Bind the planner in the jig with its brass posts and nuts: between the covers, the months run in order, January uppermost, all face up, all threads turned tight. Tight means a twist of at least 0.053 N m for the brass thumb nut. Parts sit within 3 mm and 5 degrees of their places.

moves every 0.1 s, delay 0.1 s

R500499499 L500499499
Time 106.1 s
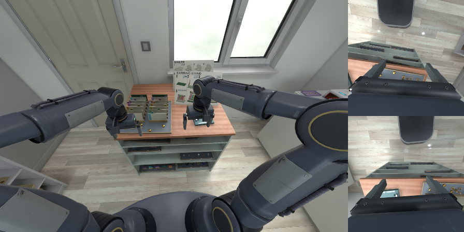C545 R530615343500600500401500487110e571537279 L445620332500600500401500486110e425537260 E493545

R500497499 L500497499
R500490499e500491500 L500490499e500491500
R500481499e500482500 L500481499e500482500
R500475499e500477500 L500475499e500477500
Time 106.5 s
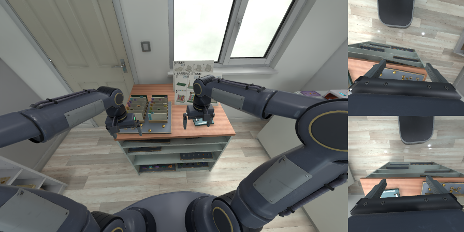C545 R530615343500600500401500487110e571538279 L445619332500600500401500486110e425538260 E493545

R500473499e500478500 L500473499e500478499
R500476499e500479500 L500476499e500479500
R500480499e500479501 L500480499e500479501
R500486499e499480502 L500487499e500480503
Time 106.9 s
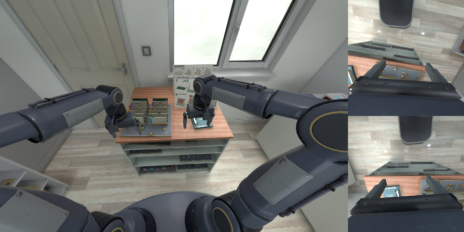C545 R530614343500600500401500486110e571538279 L445618332500600500401500486110e425538260 E493545

L500494499
hold
hold
hold
